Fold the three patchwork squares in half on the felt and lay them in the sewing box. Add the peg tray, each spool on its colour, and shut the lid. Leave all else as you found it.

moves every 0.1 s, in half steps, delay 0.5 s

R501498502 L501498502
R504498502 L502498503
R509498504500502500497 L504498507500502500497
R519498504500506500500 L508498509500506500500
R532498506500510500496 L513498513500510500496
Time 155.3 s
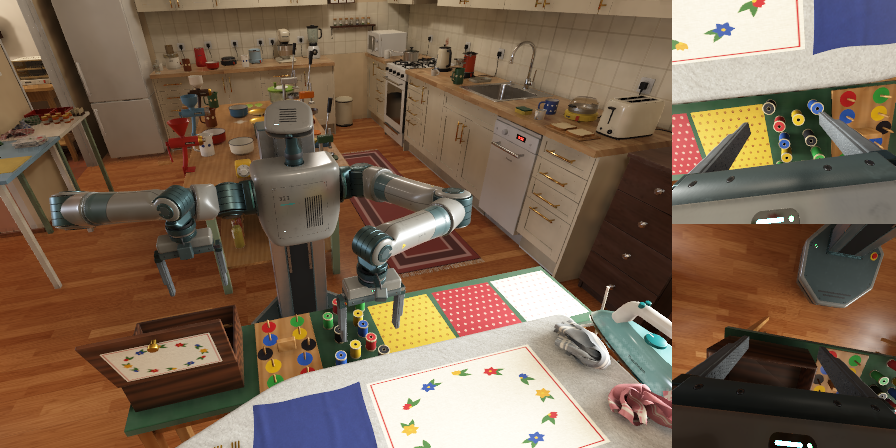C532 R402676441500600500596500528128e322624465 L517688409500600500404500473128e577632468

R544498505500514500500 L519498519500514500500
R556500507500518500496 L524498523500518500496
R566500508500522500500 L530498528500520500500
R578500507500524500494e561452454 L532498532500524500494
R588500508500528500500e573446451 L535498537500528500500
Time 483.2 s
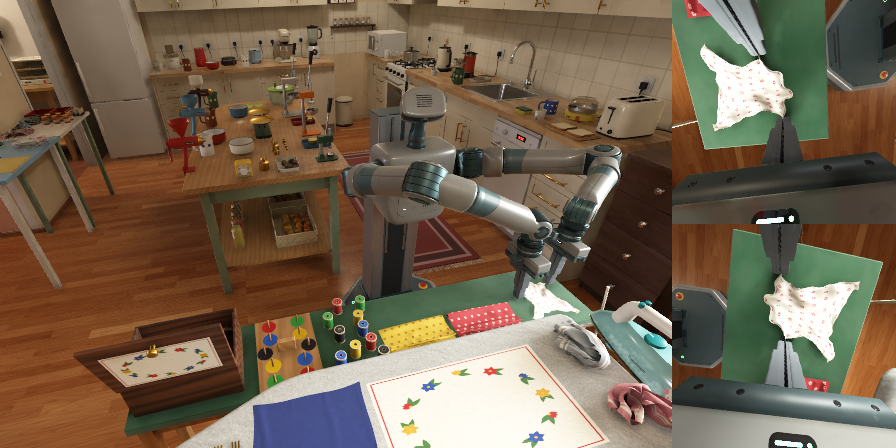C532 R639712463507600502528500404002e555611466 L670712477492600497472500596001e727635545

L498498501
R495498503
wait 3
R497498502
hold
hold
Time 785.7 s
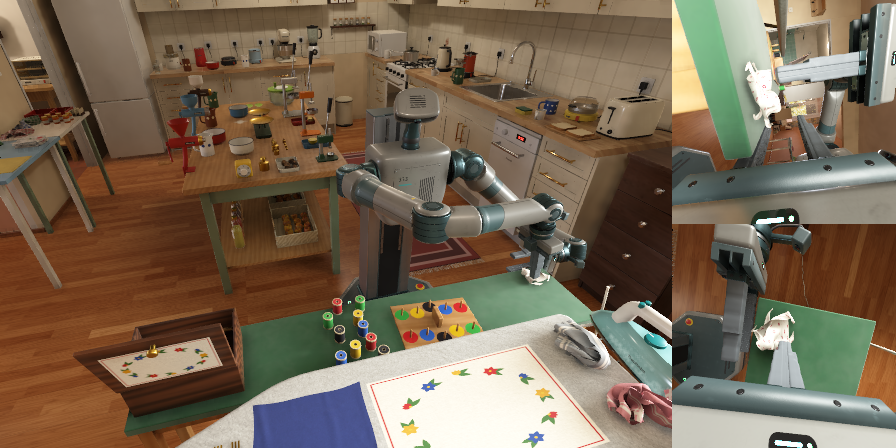C532 R658707479516599504529499404000e563641464 L646707497403499474501400500050e706725597

R498506501
hold
hold
hold
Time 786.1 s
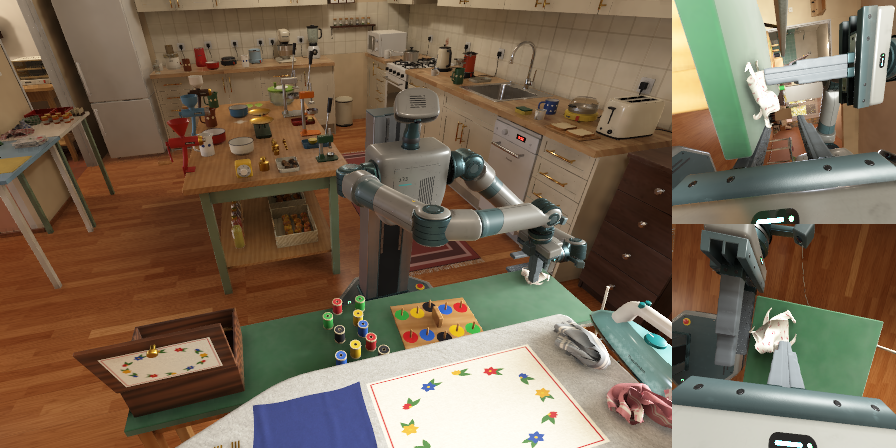C532 R658711479516599504529499404000e563644464 L646707497403499474501400500050e706725597

R497502502
R496502505
R496502509
R494502513
R494502516
R493502519
R493502519
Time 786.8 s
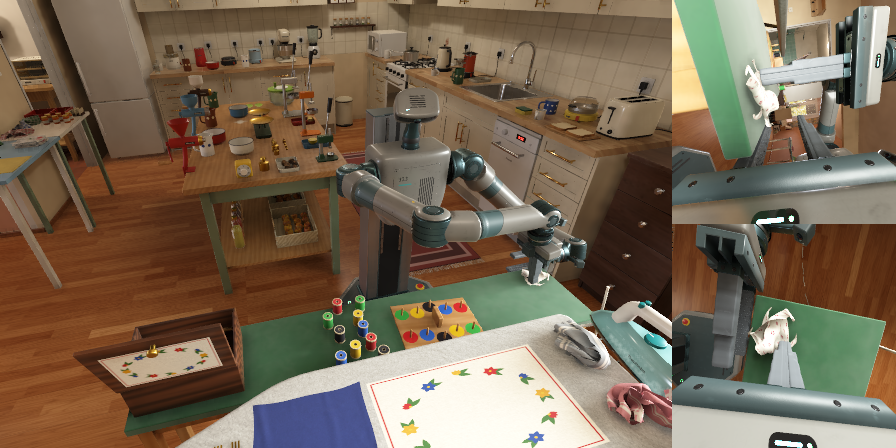C532 R658712479516599504529499404000e563644464 L646707497403499474501400500050e706725597

R493502519
R494502516
hold
R495502508
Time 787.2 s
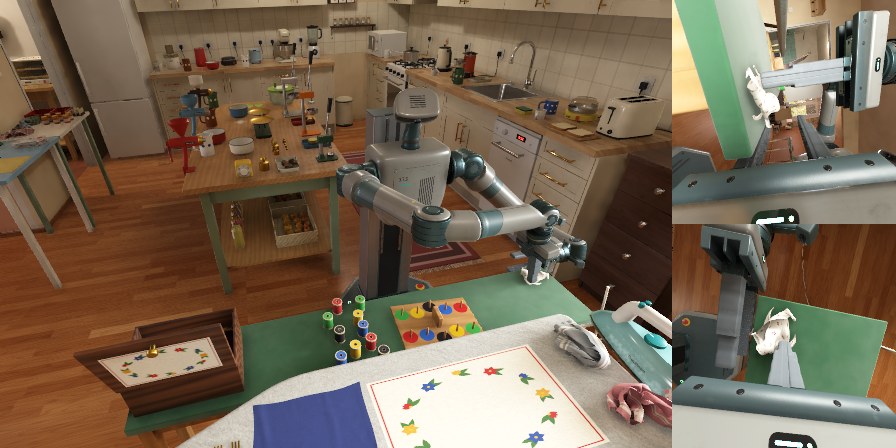C532 R658712480516599504529499404000e563644464 L646707497403499474501400500050e706725597

hold
hold
hold
R496502505
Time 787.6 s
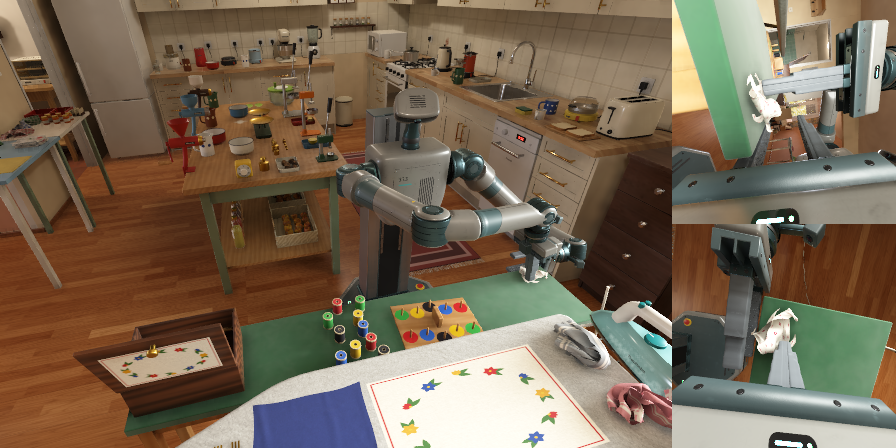C532 R657712483516599504529499404000e562644463 L646707497403499474501400500050e706725597

R495502508
R495502510
R494502513
R494502516
R492502517
R492502517
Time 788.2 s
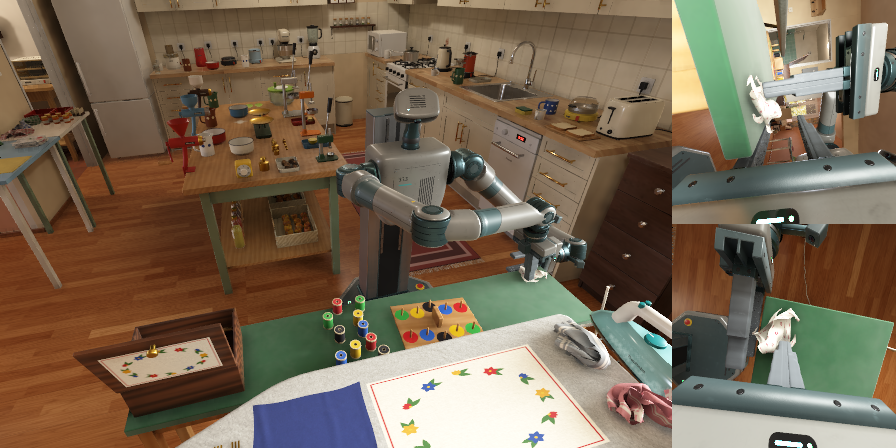C532 R657712483516599504529499404000e562644463 L646707497403499474501400500050e706725597

R490502518
R492502517
R492502517
R494502513
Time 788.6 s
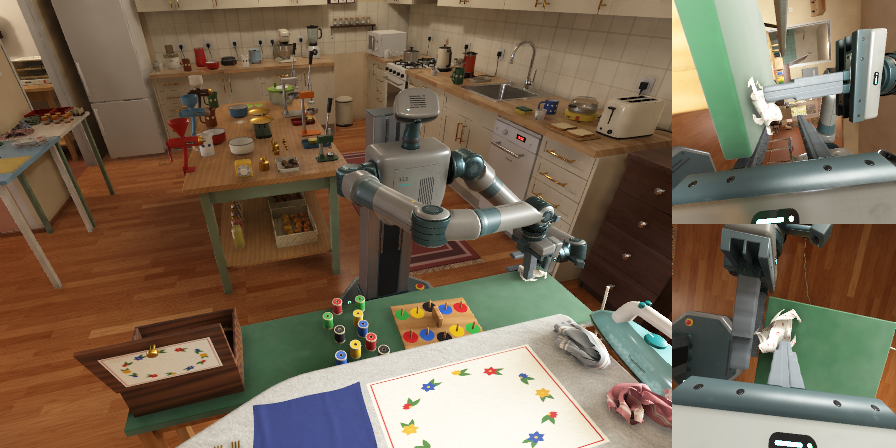C532 R657712485516599504529499404000e562644463 L646707497403499474501400500050e706725597

R495502510
R495502508
hold
hold
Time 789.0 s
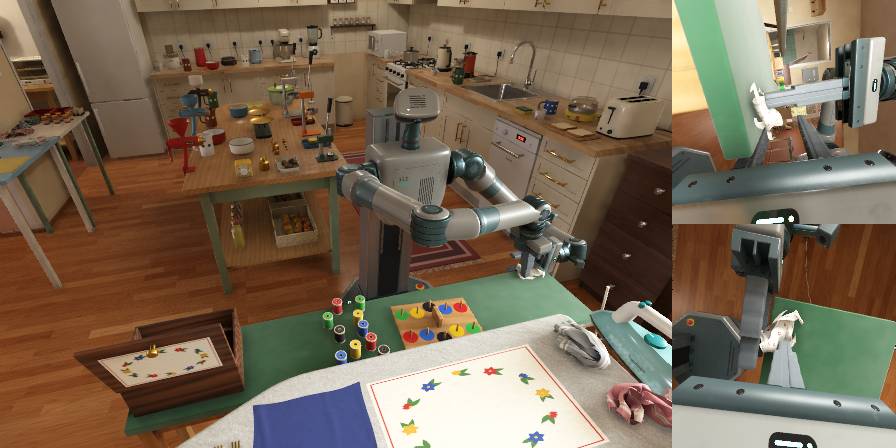C532 R656712487516599504529499404000e562643463 L646707497403499474501400500050e706725597

hold
L498498501500500500496
hold
L498498501500500500491
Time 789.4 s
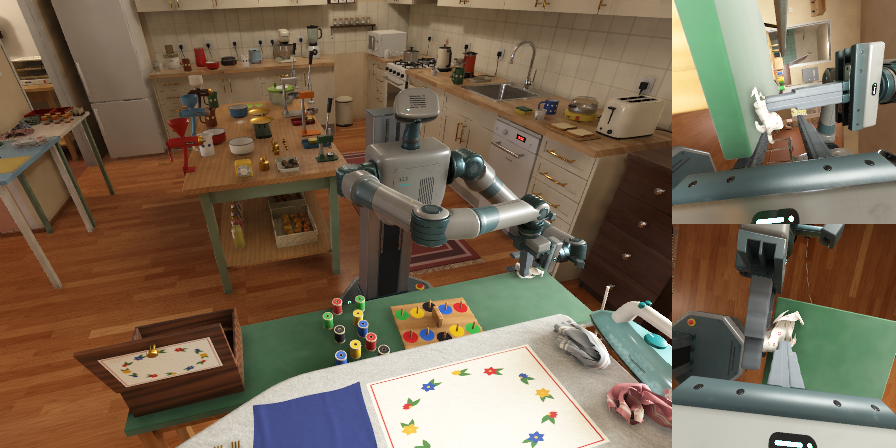C532 R655712488516599504529499404000e562643463 L646707497403499474501400500050e706725597

hold
L497498499500500500493
L499498498
L499498498500500500496
hold
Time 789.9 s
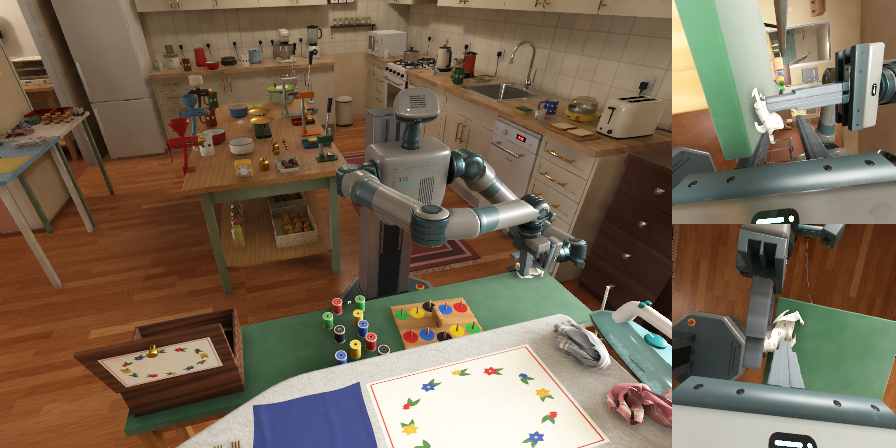C532 R655712488516599504529499404000e562643463 L646707497403499474501400500046e706725597

hold
L497500499500500500497
L499500498
Le505496497
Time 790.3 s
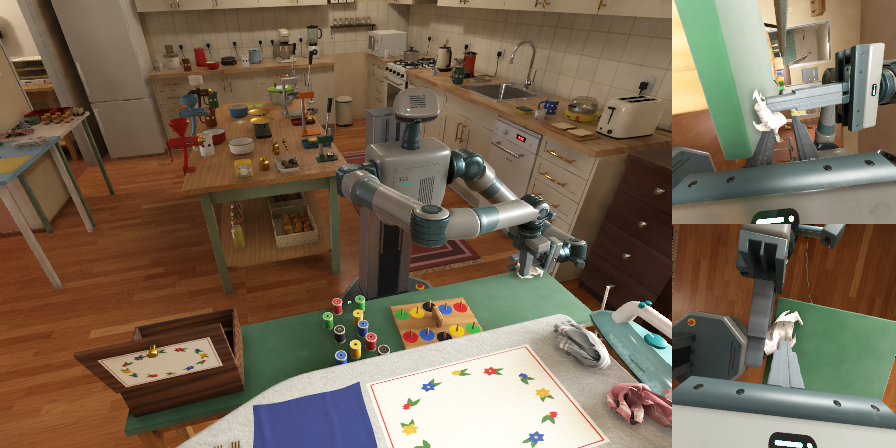C532 R655712488516599504529499404000e562643463 L646707496403499474501400500030e706725597

hold
hold
hold
L498500501
